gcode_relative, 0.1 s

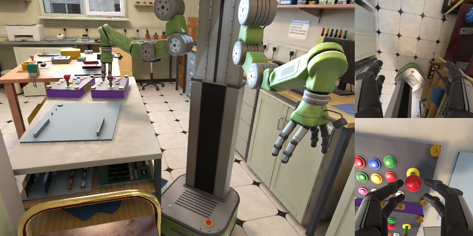R 100 -614 115, 4 -5 -100, 74 67 0, 42, tips 18 -29 147, 18 29 147, -18 29 147, -18 -29 147. L 417 462 138, 0 0 -100, 79 -62 0, 126, tips 18 74 147, 18 -74 147, -18 -74 147, -18 74 147. Base. Camera 1109 442 494, -80 -45 -41, -50 86 3

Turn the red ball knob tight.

T1 G91 G1 X1.7 Y3.5 Z-0.2 A0.0 B0.0 C11.6 S42.2
